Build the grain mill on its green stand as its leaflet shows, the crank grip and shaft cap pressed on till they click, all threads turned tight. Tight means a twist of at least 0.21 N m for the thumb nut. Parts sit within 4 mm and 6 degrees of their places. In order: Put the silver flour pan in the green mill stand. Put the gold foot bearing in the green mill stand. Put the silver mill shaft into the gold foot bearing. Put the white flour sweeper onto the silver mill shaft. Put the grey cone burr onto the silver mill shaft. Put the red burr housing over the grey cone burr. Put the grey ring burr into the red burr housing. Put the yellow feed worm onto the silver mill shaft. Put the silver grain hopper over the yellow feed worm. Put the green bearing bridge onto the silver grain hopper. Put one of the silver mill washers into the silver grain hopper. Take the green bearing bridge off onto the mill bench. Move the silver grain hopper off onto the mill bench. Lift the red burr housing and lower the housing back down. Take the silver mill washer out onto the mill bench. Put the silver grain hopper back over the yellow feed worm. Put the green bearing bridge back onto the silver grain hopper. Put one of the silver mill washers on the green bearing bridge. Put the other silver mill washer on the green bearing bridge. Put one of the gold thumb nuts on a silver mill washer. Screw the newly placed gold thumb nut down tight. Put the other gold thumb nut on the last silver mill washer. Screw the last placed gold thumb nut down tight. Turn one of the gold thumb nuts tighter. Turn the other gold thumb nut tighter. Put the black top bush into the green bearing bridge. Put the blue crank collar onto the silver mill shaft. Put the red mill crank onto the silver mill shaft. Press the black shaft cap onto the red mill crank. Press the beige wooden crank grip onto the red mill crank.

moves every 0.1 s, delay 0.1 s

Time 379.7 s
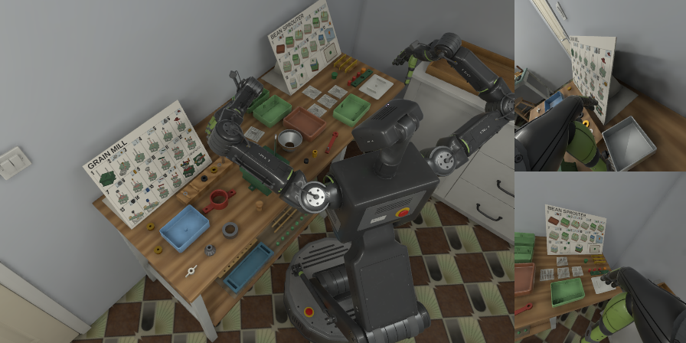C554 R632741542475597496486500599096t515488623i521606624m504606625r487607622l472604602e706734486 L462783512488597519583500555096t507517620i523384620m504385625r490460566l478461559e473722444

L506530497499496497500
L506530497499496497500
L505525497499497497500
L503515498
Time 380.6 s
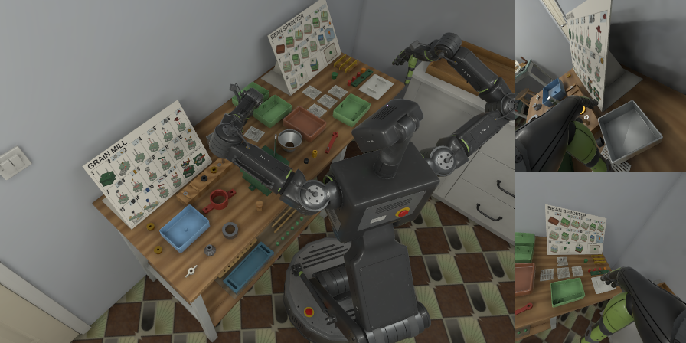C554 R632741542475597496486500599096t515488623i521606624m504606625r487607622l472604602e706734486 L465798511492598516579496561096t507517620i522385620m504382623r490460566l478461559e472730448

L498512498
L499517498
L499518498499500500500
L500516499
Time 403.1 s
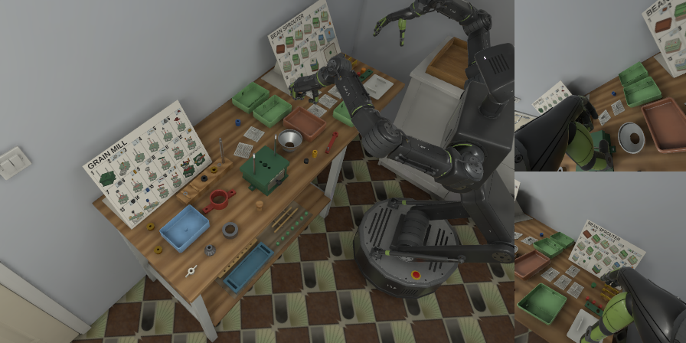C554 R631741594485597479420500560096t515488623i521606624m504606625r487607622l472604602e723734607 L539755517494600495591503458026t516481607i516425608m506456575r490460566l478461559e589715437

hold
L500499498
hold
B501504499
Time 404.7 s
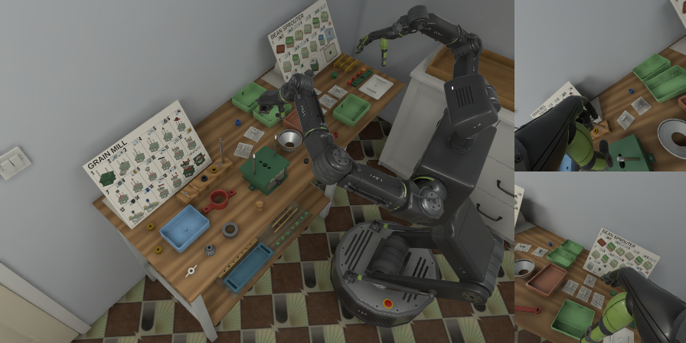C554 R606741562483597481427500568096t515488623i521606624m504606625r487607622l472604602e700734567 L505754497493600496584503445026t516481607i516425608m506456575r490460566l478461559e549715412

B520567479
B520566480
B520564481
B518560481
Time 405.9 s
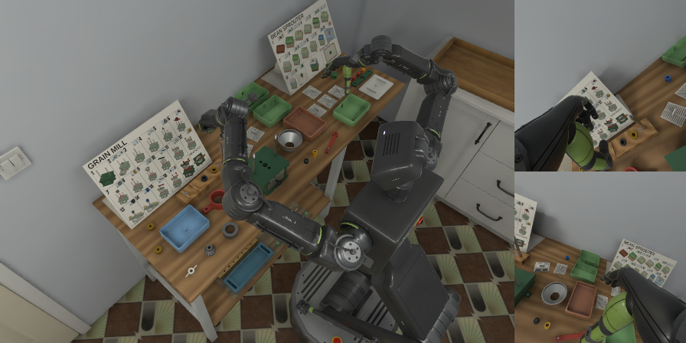C554 R568741526480597484437500578096t515488623i521606624m504606625r487607622l472604602e661734516 L460754476493600497575503434026t516481607i516425608m506456575r490460566l478461559e488715385

hold
hold
hold
hold
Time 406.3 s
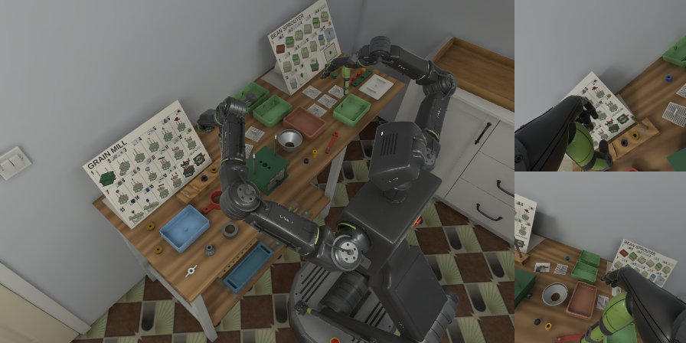C554 R567741526480597484438500578096t515488623i521606624m504606625r487607622l472604602e659734514 L459754476493600497575503434026t516481607i516425608m506456575r490460566l478461559e486715384

hold
L497511498
L496523500
L495533501
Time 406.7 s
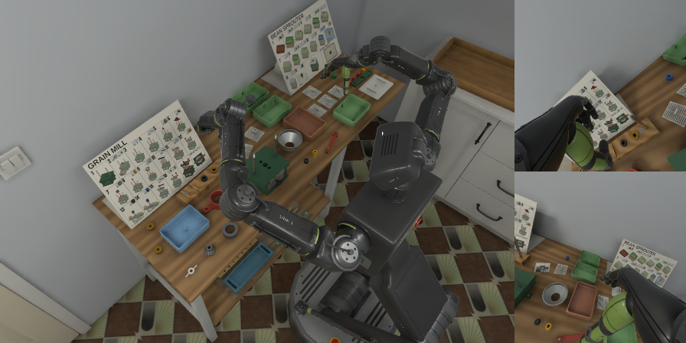C554 R567741526480597484438500578096t515488623i521606624m504606625r487607622l472604602e659734514 L458757476493600496575503434026t516481607i516425608m506456575r490460566l478461559e486716385

L493539502
L493543502e494518502
L493544501e495517503
L493544501e495519504
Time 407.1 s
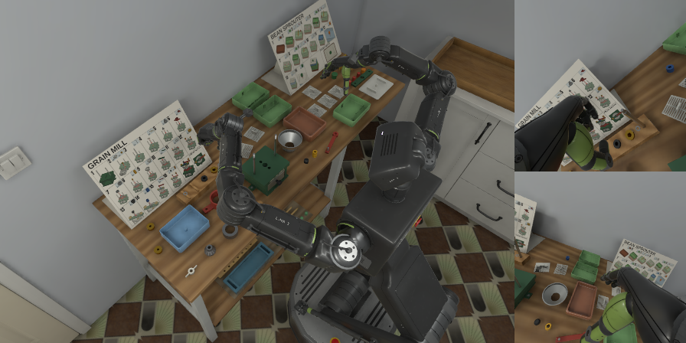C554 R567742526480597484438500578096t515488623i521606624m504606625r487607622l472604602e659734514 L455775478493600496575503433026t516481607i516425608m506456575r490460566l478461559e483724385

L493544502
L493543502
L493542502
L494535501
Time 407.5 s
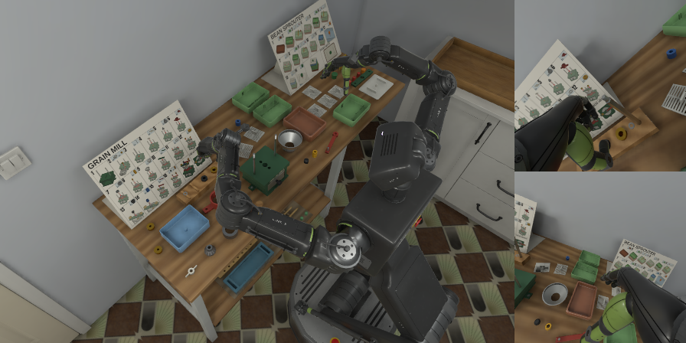C554 R567741526480597484438500578096t515488623i521606624m504606625r487607622l472604602e659734514 L453792479493600496574503433026t516481607i516425608m506456575r490460566l478461559e481733387

L496527500
L498514499501501500500e500505503
Le500500501
hold
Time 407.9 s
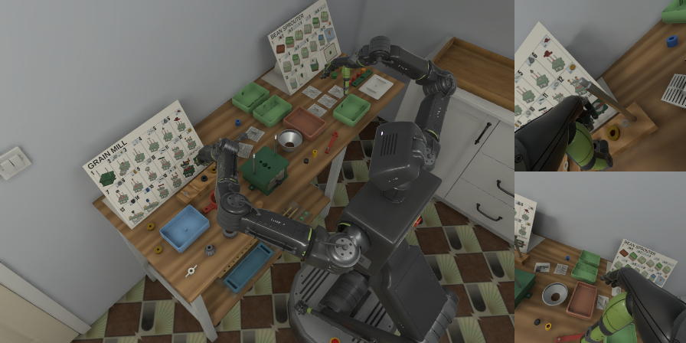C554 R567741526480597484438500578096t515488623i521606624m504606625r487607622l472604602e659734514 L451804479493600497574503433026t516481607i516425608m506456575r490460566l478461559e480739389

hold
L500506499
L500513499
L500516499
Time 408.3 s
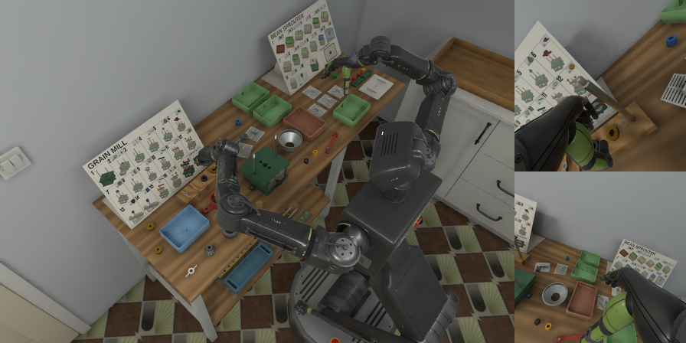C554 R567741526480597484438500578096t515488623i521606624m504606625r487607622l472604602e659734514 L451806479493600497574503433026t516481607i516425608m506456575r490460566l478461559e480739389

L501514498
L501512498
L500511499
L500508499
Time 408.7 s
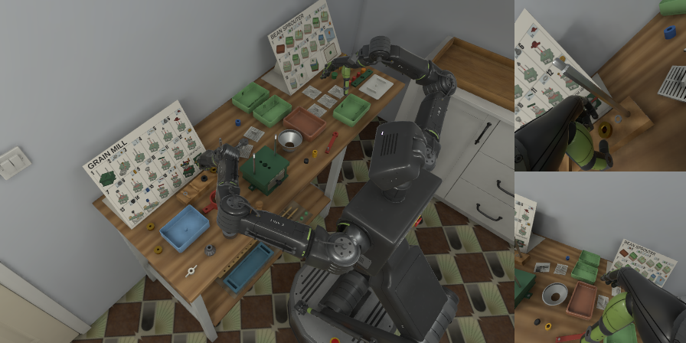C554 R567741526480597484438500578096t515488623i521606624m504606625r487607622l472604602e659734514 L451813479493600497574503433026t516481607i516425608m506456575r490460566l478461559e480743390

L500506499
L500503499
hold
hold
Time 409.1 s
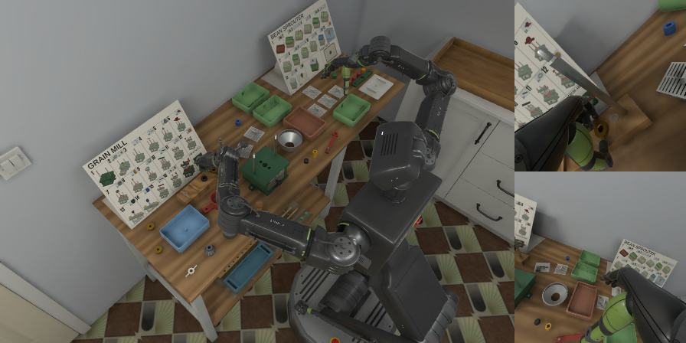C554 R567741526480597484438500578096t515488623i521606624m504606625r487607622l472604602e659734514 L451815479493600497574503433026t516481607i516425608m506456575r490460566l478461559e480745390

L501500498t501495500i501505500
hold
Li501505500
Li500505500
Lt500499500i500505500
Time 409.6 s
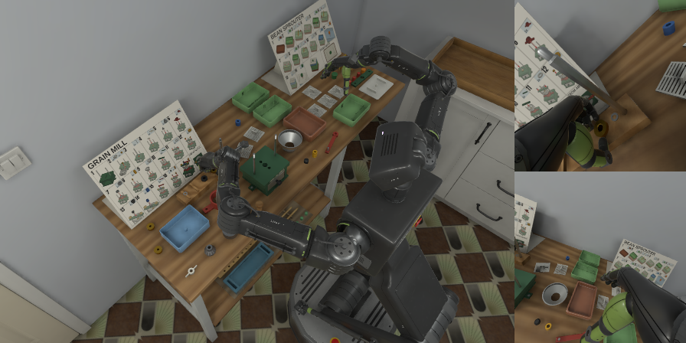C554 R567741526480597484438500578096t515488623i521606624m504606625r487607622l472604602e659734514 L451815479493600497574503433019t517477607i517430608m506456575r490460566l478461559e480745390

Lt500497500i500505500
Li501505500
Li500499500
L501499499t500498499i500503499m500500499
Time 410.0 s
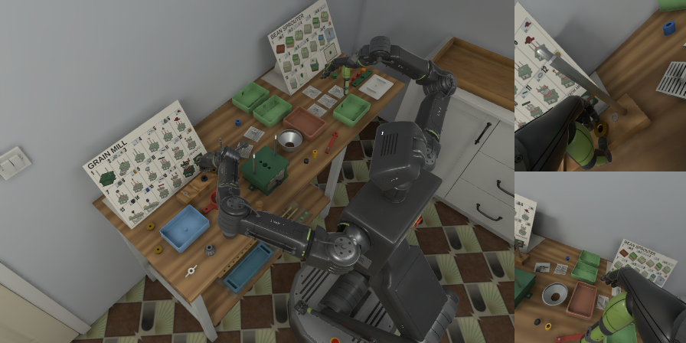C554 R567741526480597484438500578096t515488623i521606624m504606625r487607622l472604602e659734514 L451815479493600497574503433015t517475607i517434608m506456575r490460566l478461559e480745390

L501495499t501495498i501506497m500500497r500500497l501500498
L500491499t501494497i502509496
L500485499t501494498m500500497r500500497l501499497
L501482499t500493498i501509497m500500497r500500497e501489500
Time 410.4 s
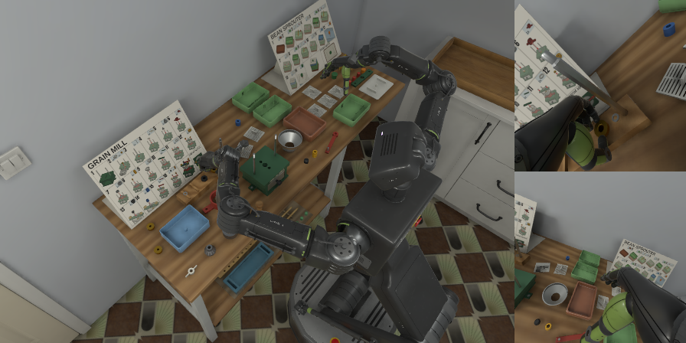C554 R567741526480597484438500578096t515488623i521606624m504606625r487607622l472604602e659734514 L451814479493600497574503433014t517474606i518435607m506456572r490460564l479461558e480744390

L500480498m500500497r500500497l500500498
L500477498m500500497r500500497l500500498
L500470499
L500464499m500500497r500499497l500499498
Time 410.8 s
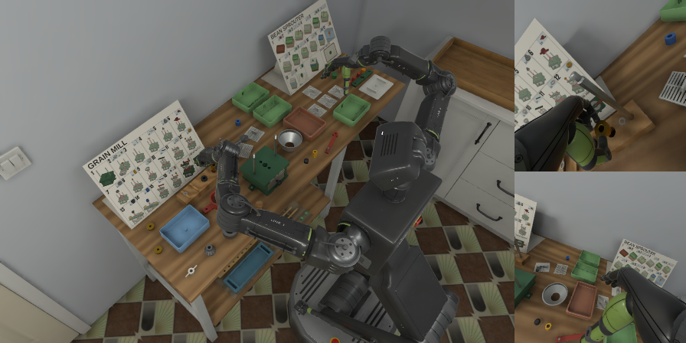C554 R567741526480597484438500578096t515488623i521606624m504606625r487607622l472604602e659734514 L451806479493600497574503433013t517474607i517435608m506456568r490460560l479460555e480739389

L500455498e503479498
L501450498m500500497l500499498e505476498
L502447498m500500497r499499498l500499498e505478499
L506451498e506479500
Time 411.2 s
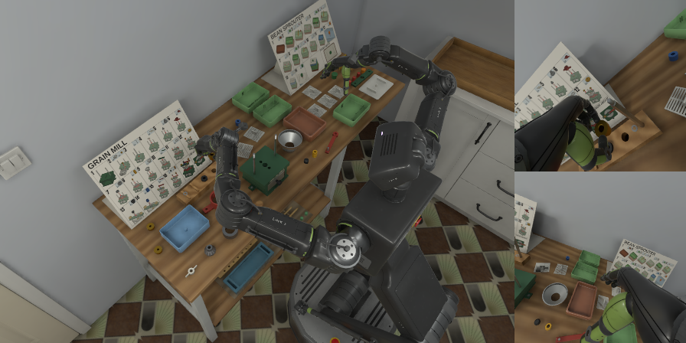C554 R567741526480597484438500578096t515488623i521606624m504606625r487607622l472604602e659734514 L451790479493600497574503433013t517474607i517435608m506456566r490459558l478459553e481731387

L515461498t500493496m500499499r500499499
L527473497
L539485496r500498500
L547494496
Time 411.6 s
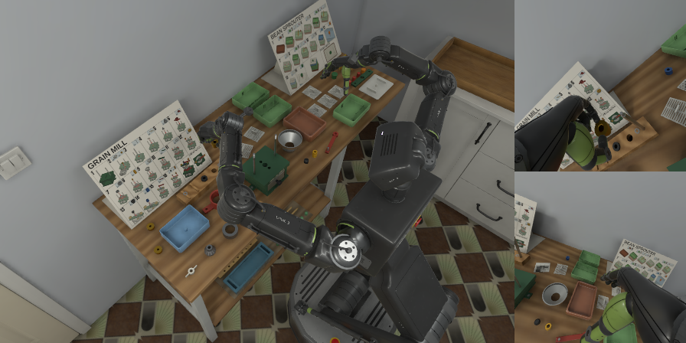C554 R567741526480597484438500578096t515488623i521606624m504606625r487607622l472604602e659734514 L456772479493600497574503433013t517474607i517435608m506456563r490458556l478458551e483723386

L550499496e506487502
L550502496e507488505
L547511496e506494508
L541521497e504500511
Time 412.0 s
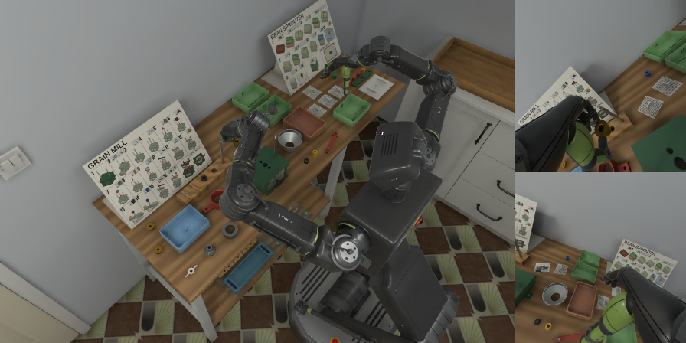C554 R567741526480597484438500578096t515488623i521606624m504606625r487607622l472604602e659734514 L479770478493600497574504433014t517474607i517435608m506455563r490457556l478458551e486717386

L534531497e502506513
L530538497e501511515
L525539497500500499500e501514516
L522536498
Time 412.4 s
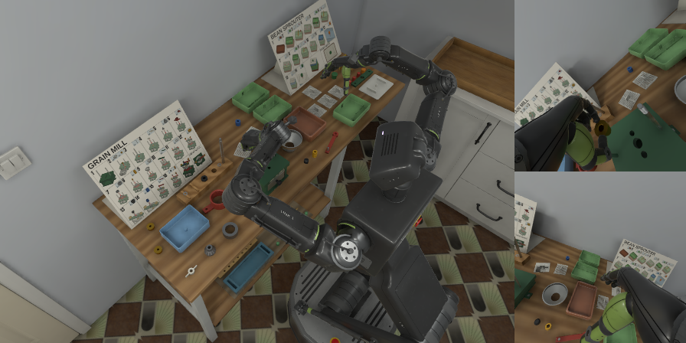C554 R567741526480597484438500578096t515488623i521606624m504606625r487607622l472604602e659734514 L493780477493600497574503433014t517474607i517435608m506455563r490457556l478458551e487719391

L515527498
L508518498
L503508498
hold
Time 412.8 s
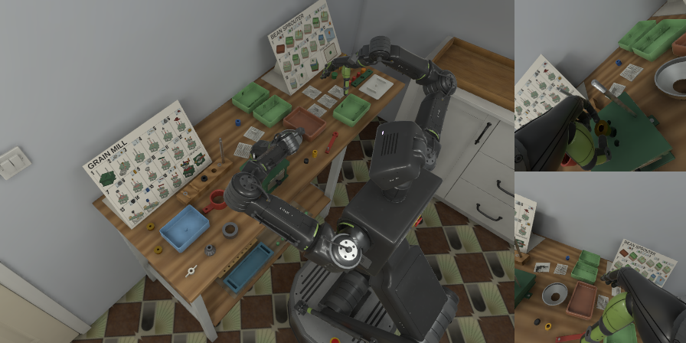C554 R567741526480597484438500578096t515488623i521606624m504606625r487607622l472604602e659734514 L502795477494600497574503433014t517474607i517435608m506455563r490457556l478458551e487725396

hold
hold
L500500499501500497500
L500502499502500494500
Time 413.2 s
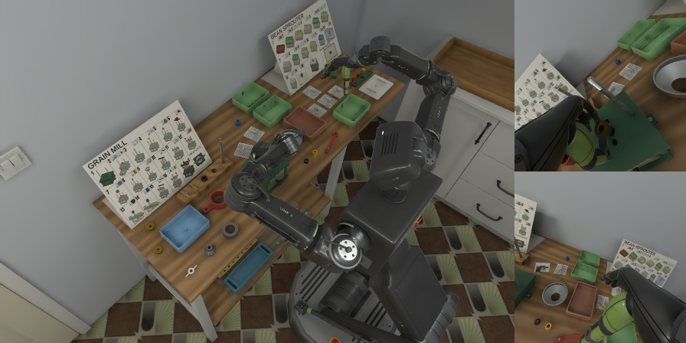C554 R567741526480597484438500578096t515488623i521606624m504606625r487607622l472604602e659734514 L502796477494600497574502433014t517474607i517435608m506455563r490457556l478458551e487725396

L499503498503500494500
L499504498502500495500
L499506498
L499507498
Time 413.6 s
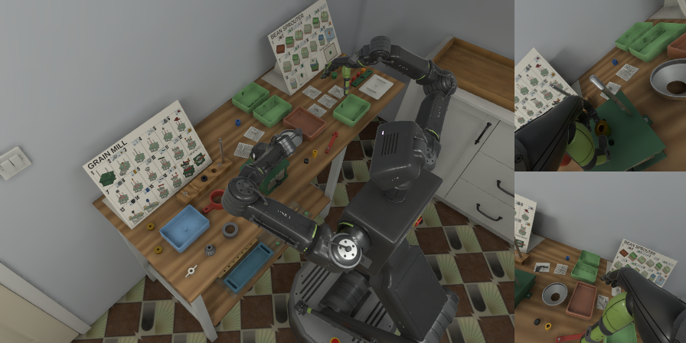C554 R568741526480597484438500578096t515488623i521606624m504606625r487607622l472604602e659734514 L503798477502600499574498433014t517474607i517435608m506455563r490457556l478458551e485727394

L499507497
L499506497
L499506497
L499506498
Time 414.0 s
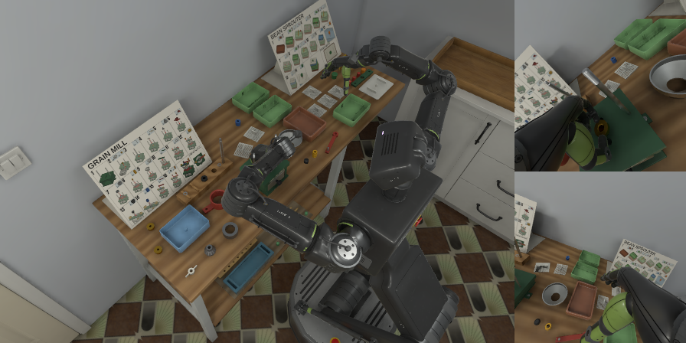C554 R567741526480597484438500578096t515488623i521606624m504606625r487607622l472604602e659734514 L503801477502600499574498433014t517474607i517435608m506455563r490457556l478458551e485729395

hold
hold
hold
Lt500497499i501505498
Lt501500500i500501500
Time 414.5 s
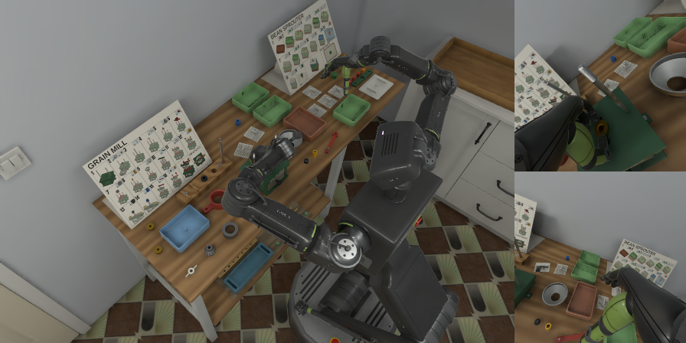C554 R567741526480597484438500578096t515488623i521606624m504606625r487607622l472604602e659734514 L503802477502600499574498433014t517474607i517435608m506455563r490457556l478458551e484730395

L500501497t500502500i500498500
Lt499505501i499496500
Lt499509500i499490499m500501503r500501502l500501501
Lm500500506r500502505l500500503
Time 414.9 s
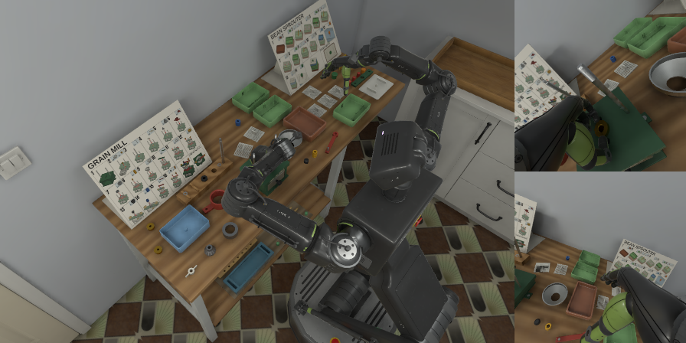C554 R567741526480597484438500578096t515488623i521606624m504606625r487607622l472604602e659734514 L503802477502600499574498433017t517476607i517432609m506455563r490457556l478458551e484730395

Lt500503499i500495499m500500506r500501504l500501504
Lt500499499m500500506r500503504
Li500501500m500501505r500502504l501502504
hold
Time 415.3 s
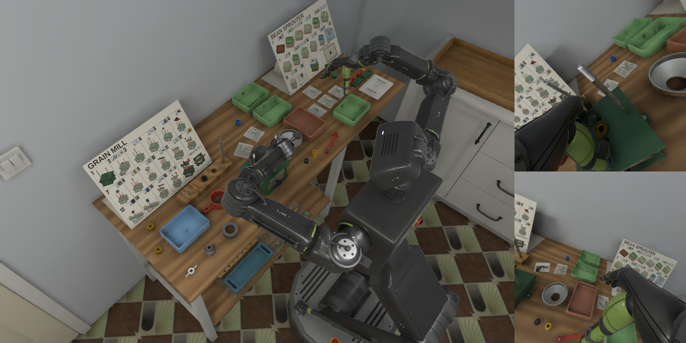C554 R567741526480597484438500578096t515488623i521606624m504606625r487607622l472604602e659734514 L503802477502600499574498432027t516482607i517424608m506456570r490459561l478459555e484730395

Lm500500502r500500502l501501503
Lr500500502
hold
L499496497r500499501l500500501e501496499
L499491497
